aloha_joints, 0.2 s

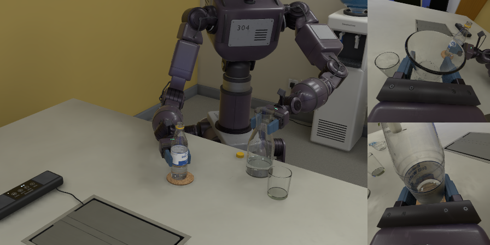R joints 28 20 18 76 -111 26 -55, 753 -432 80, 98 13 -16, 13 -99 0, 57. L joints 71 23 -61 71 -138 6 19, 761 -136 196, 55 -82 -17, -83 -56 1, 61. Torso joints 203. Camera 2257 -735 918, -89 19 -41, 20 98 2
[1.238, 0.399, -1.070, 1.237, -2.410, 0.105, 0.339, 0.65, 0.486, 0.352, 0.317, 1.324, -1.940, 0.449, -0.963, 0.61, 0.203]

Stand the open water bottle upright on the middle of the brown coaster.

[1.237, 0.399, -1.071, 1.237, -2.407, 0.103, 0.342, 0.97, 0.486, 0.352, 0.317, 1.325, -1.940, 0.449, -0.962, 1.00, 0.202]
